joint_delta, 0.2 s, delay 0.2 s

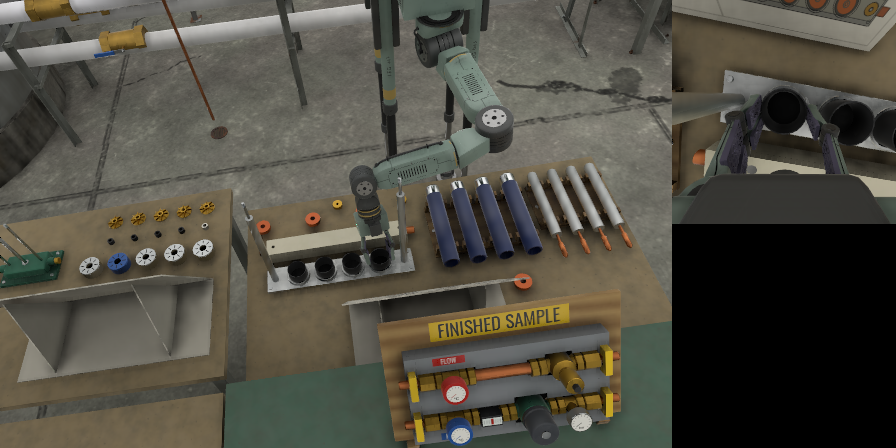R joints -16 87 98 101 -66 -85 -98, 720 -272 731, 32 6 -95, 17 -99 0, 55. Torso joints 619. Base. Camera 1564 -307 2007, -61 -5 -79, 10 99 -13

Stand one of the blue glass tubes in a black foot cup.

R500501496499495498503508 B500500500
